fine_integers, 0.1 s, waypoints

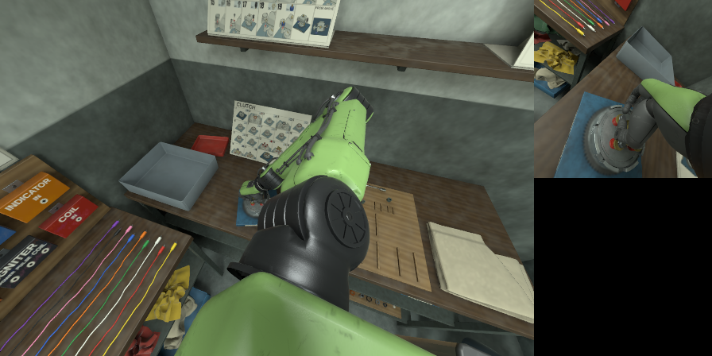R 300 -406 94, -8 -8 -99, 99 10 -8, 5, tips 18 32 106, 19 62 108, 6 44 74, -10 41 66. Base. Head -66 52. Camera 81 -69 767, 25 -56 -79, -91 -41 0
30041,-40598,9382,-20997,-23224,1695,531,1785,3239,10597,1853,6186,10836,646,4355,7373,-1019,4055,6603,0,0,0,-11526,9089

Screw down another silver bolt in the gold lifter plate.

30054,-40625,9379,-21158,-23098,1643,0,1785,3639,10597,1853,5686,10736,647,4330,7339,-1017,4027,6556,0,2,1,-11461,9089
